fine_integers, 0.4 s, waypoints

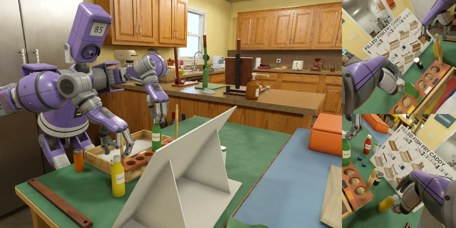R 674 -248 143, 0 0 -100, 91 42 0, 42, tips 15 19 124, 23 75 125, 6 75 125, -10 40 66. L 621 -10 178, 0 0 -100, -97 26 0, 12, tips 15 -33 124, 24 -61 125, 7 -60 125, -10 -43 56. Base. Camera 1182 -631 424, -60 76 -26, 78 62 1
67384,-24773,14310,-16977,-26417,10,4156,1529,1862,12393,2343,7495,12548,636,7541,12512,-985,4037,6625,62106,-1036,17807,-19153,24870,19,1206,1505,-3348,12439,2397,-6087,12548,657,-6020,12536,-989,-4329,5558,0,0,0

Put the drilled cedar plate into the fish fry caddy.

67393,-24749,13262,-16979,-26417,14,4145,1531,1870,12418,2341,7515,12550,631,7488,12527,-986,4046,6595,62097,-1042,16847,-19148,24869,20,23,1783,-5549,11634,2170,-4796,12110,653,-5190,12190,-986,-4284,5598,5,-3,0
